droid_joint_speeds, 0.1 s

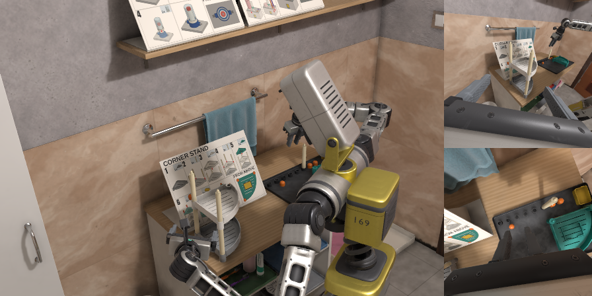R joints 77 90 -72 111 -103 82 51, 410 -469 213, 30 -16 -94, -49 -87 -1, 28. L joints -19 50 44 116 -55 76 -64, 356 320 293, 48 -84 -24, -88 -45 -17, 110. Torso joints 410. Base. Camera -363 1192 1171, 50 -73 -47, -84 -54 -6

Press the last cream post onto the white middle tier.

[-0.18, 0.22, -0.07, -0.47, 0.03, -0.34, -0.19, 0.75, 0.00, 0.00, 0.00, 0.00, 0.00, 0.00, 0.00, 0.00, 0.000, 0.000, 0.000, 0.00]
